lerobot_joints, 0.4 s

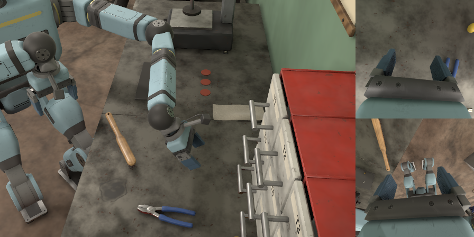R joints 105 20 -84 93 -76 100 -104, 556 -32 290, 0 0 -100, 0 -100 0, 94. L joints 89 22 -94 63 53 -80 -95, 842 247 107, 48 38 -79, 63 -78 0, 82. Torso joints 223. Camera 1359 -278 951, -55 48 -69, 65 76 1
{"right_j1.pos": 104.5, "right_j2.pos": 19.8, "right_j3.pos": -84.3, "right_j4.pos": 93.3, "right_j5.pos": -75.5, "right_j6.pos": 99.6, "right_j7.pos": -104.5, "right_grip.pos": 100, "left_j1.pos": 88.6, "left_j2.pos": 22.4, "left_j3.pos": -94.2, "left_j4.pos": 63.4, "left_j5.pos": 53.2, "left_j6.pos": -80.0, "left_j7.pos": -95.3, "left_grip.pos": 87, "t1.pos": 223.4}

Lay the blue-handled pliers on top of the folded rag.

{"right_j1.pos": 104.1, "right_j2.pos": 19.9, "right_j3.pos": -84.6, "right_j4.pos": 93.7, "right_j5.pos": -76.0, "right_j6.pos": 99.1, "right_j7.pos": -104.3, "right_grip.pos": 100, "left_j1.pos": 86.3, "left_j2.pos": 8.5, "left_j3.pos": -93.8, "left_j4.pos": 47.8, "left_j5.pos": 52.3, "left_j6.pos": -77.1, "left_j7.pos": -97.4, "left_grip.pos": 87, "t1.pos": 230.1}
